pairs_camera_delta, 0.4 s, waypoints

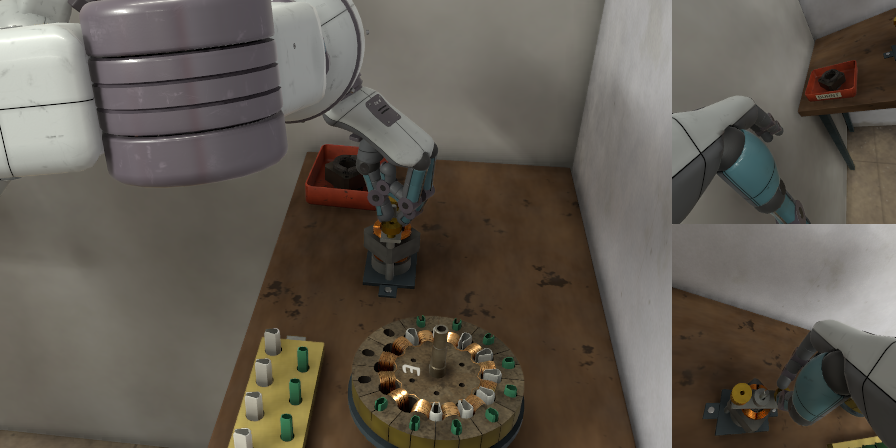R 74 -16 987, 1 82 57, 84 30 -45, 0, tips 19 48 150, 26 71 154, 9 55 79. L -270 -206 1220, 0 83 56, -89 26 -37, 119, tips 21 14 152, 30 -130 154, 6 -130 154. Base. Camera 652, 0 -83 -56

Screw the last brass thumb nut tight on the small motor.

R: position x=+0 y=-1 z=-1 rotation rx=+0.5 ry=+0.0 rz=-0.1 thumb thumb_x=+6 thumb_y=+21 thumb_z=-8 index index_x=+3 index_y=-23 index_z=-12 middle middle_x=+0 middle_y=+0 middle_z=+0 | L: position x=+0 y=+0 z=+0 | base forward=+1 left=+0 turn_left=+0.0
